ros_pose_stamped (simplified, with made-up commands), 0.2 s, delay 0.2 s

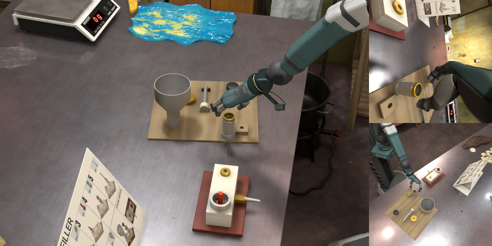R 493 -359 127, -3 -53 -85, 100 -6 0, 56, tips 15 11 124, 24 83 125, 7 82 126. Base. Camera 1096 990 1334, -24 -72 -65, -94 33 -1
pose: {position: {x: 0.4932, y: -0.3586, z: 0.1270}, orientation: {x: 0.700, y: 0.660, z: -0.199, w: 0.188}}
gripper: {position: 0.0561}
thumb: {thumb_x: 0.0153, thumb_y: 0.0114, thumb_z: 0.1244}
index: {index_x: 0.0239, index_y: 0.0828, index_z: 0.1253}
middle: {middle_x: 0.0066, middle_y: 0.0824, middle_z: 0.1257}
base: {forward: 0.0000, left: 0.0000, turn_left: 0.000}

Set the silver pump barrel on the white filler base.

pose: {position: {x: 0.4920, y: -0.3594, z: 0.1233}, orientation: {x: 0.699, y: 0.660, z: -0.200, w: 0.190}}
gripper: {position: 0.0554}
thumb: {thumb_x: 0.0153, thumb_y: 0.0130, thumb_z: 0.1245}
index: {index_x: 0.0239, index_y: 0.0828, index_z: 0.1252}
middle: {middle_x: 0.0066, middle_y: 0.0814, middle_z: 0.1252}
base: {forward: 0.0001, left: 0.0000, turn_left: 0.000}
